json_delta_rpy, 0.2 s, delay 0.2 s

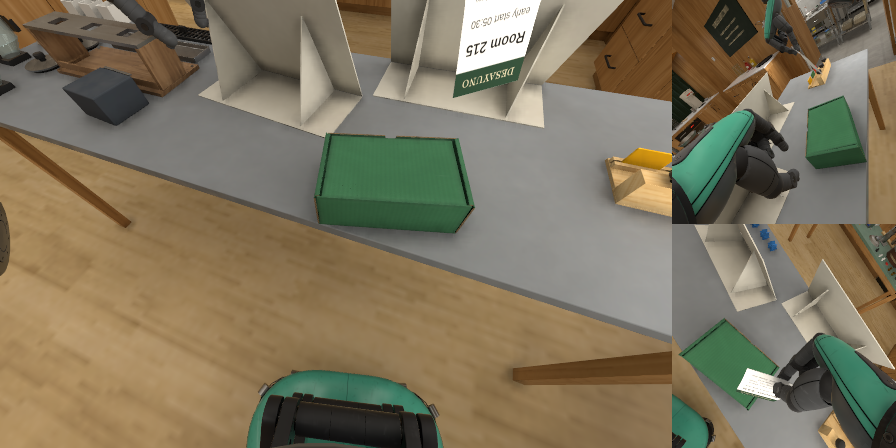R 513 -113 341, -29 1 -96, 94 16 -29, 0, tips 15 40 124, 17 50 125, 7 45 63, -10 43 56, -22 42 51. L 517 219 286, 3 -33 -94, -33 89 -32, 16, tips 15 -25 124, 15 -68 125, 6 -44 74, -10 -40 66, -22 -39 60. Base. Head 6 42. Camera 196 9 400, 53 8 -84, 10 -99 -3

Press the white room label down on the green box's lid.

{"right": {"position": {"x": 5.1, "y": 13.0, "z": -38.3}, "rotation": {"roll": 0.0, "pitch": 5.4, "yaw": -5.3}, "thumb": {"thumb_x": 1.2, "thumb_y": -0.1, "thumb_z": 0.1}, "index": {"index_x": 0.2, "index_y": 0.8, "index_z": 1.0}}, "left": {"position": {"x": 7.3, "y": -41.1, "z": -38.6}, "rotation": {"roll": 4.7, "pitch": -0.3, "yaw": -4.2}, "grip": 0.00, "thumb": {"thumb_x": 0.8, "thumb_y": -9.1, "thumb_z": -2.5}, "index": {"index_x": 1.3, "index_y": 7.9, "index_z": -2.5}, "middle": {"middle_x": 0.1, "middle_y": 0.5, "middle_z": -1.3}, "ring": {"ring_x": -0.4, "ring_y": 0.0, "ring_z": -1.2}}}
